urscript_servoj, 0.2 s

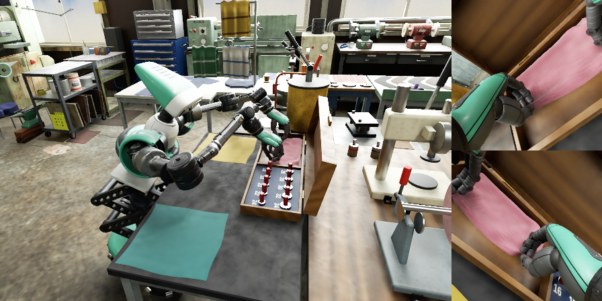R joints 129 42 -81 104 70 -86 60, 635 -101 23, 3 0 -100, 100 3 3, 0, tips 16 42 122, 23 57 124, 6 57 124, -10 41 57, -22 42 51. L joints 120 37 -70 95 66 -84 43, 668 86 24, 5 0 -100, -97 22 -4, 0, tips 16 -42 122, 23 -57 124, 6 -56 124, -9 -40 60, -21 -39 55. Torso joints 40. Base. Camera 633 -1125 606, -16 87 -47, 99 16 -3
servoj([2.2568, 0.7250, -1.4153, 1.8142, 1.2186, -1.4928, 1.0519]) # right
rq_move(255) # right
set_thumb([0.016, 0.042, 0.122]) # right
set_index([0.023, 0.057, 0.124]) # right
set_middle([0.006, 0.057, 0.124]) # right
set_ring([-0.010, 0.041, 0.057]) # right
set_little([-0.022, 0.042, 0.051]) # right
servoj([2.0887, 0.6386, -1.2263, 1.6656, 1.1593, -1.4602, 0.7575]) # left
rq_move(255) # left
set_thumb([0.016, -0.042, 0.122]) # left
set_index([0.023, -0.057, 0.124]) # left
set_middle([0.006, -0.056, 0.124]) # left
set_ring([-0.009, -0.040, 0.060]) # left
set_little([-0.021, -0.039, 0.055]) # left
set_torso([0.040])
set_base([0.000, 0.000, 0.0000])

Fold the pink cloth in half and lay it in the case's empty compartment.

servoj([2.2539, 0.7240, -1.4169, 1.8118, 1.2150, -1.4894, 1.0513]) # right
set_thumb([0.017, 0.050, 0.118]) # right
set_index([0.023, 0.055, 0.123]) # right
set_middle([0.006, 0.052, 0.122]) # right
set_ring([-0.011, 0.043, 0.056]) # right
set_little([-0.021, 0.042, 0.051]) # right
servoj([2.0861, 0.6366, -1.2289, 1.6600, 1.1578, -1.4579, 0.7545]) # left
set_thumb([0.017, -0.051, 0.118]) # left
set_index([0.022, -0.053, 0.123]) # left
set_middle([0.005, -0.051, 0.122]) # left
set_ring([-0.010, -0.041, 0.057]) # left
set_little([-0.021, -0.040, 0.052]) # left
set_base([0.000, 0.000, 0.0004])
